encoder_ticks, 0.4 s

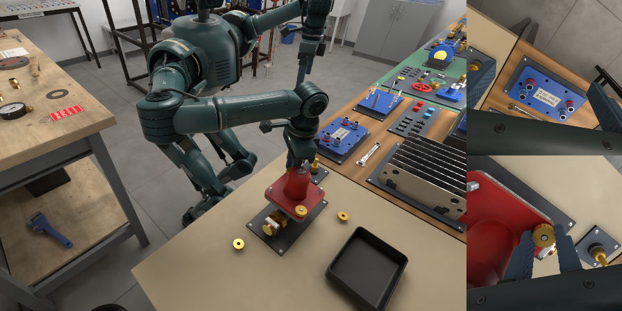R joints 106 59 -102 101 -81 90 -169, 459 -300 898, 0 1 -100, -50 86 1, 25. L joints 115 17 -88 94 -65 97 -100, 395 10 1022, 0 0 -100, 0 100 0, 110. Torso joints 281. Base. Camera 507 -778 1354, -31 67 -67, 90 43 1
3252,2718,893,3196,1124,3076,125,25,3361,2237,1041,3121,1310,3147,906,110,281,0,0,2048

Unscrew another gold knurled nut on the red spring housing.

3274,2716,865,3196,1134,3064,104,35,3362,2237,1041,3121,1310,3147,906,110,281,0,0,2048
